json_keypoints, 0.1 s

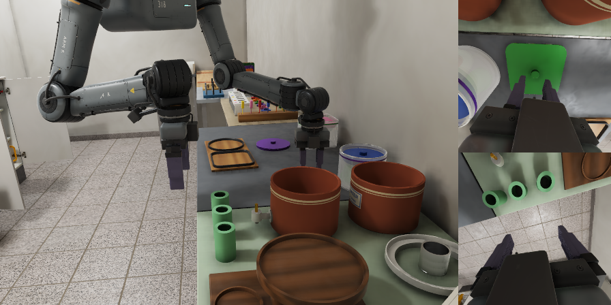R 290 -350 186, 0 0 -100, 42 -91 0, 94. L 491 52 71, 1 0 -100, -93 -37 0, 37. Base. Camera 698 -945 488, -41 85 -34, 91 42 -4
{"right": {"points": [290.0, -350.7, 306.0, 266.0, -298.5, 186.2, 314.0, -402.0, 185.8]}, "left": {"points": [490.3, 52.0, 191.0, 464.2, 41.3, 70.9, 517.7, 62.3, 71.2]}, "base": [0.0, 0.0, 0.000]}

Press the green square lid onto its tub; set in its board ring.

{"right": {"points": [290.2, -350.8, 305.8, 266.2, -298.6, 186.0, 314.1, -402.0, 185.6]}, "left": {"points": [489.2, 52.1, 188.5, 463.1, 41.4, 68.4, 516.6, 62.4, 68.7]}, "base": [0.0, 0.1, 0.000]}
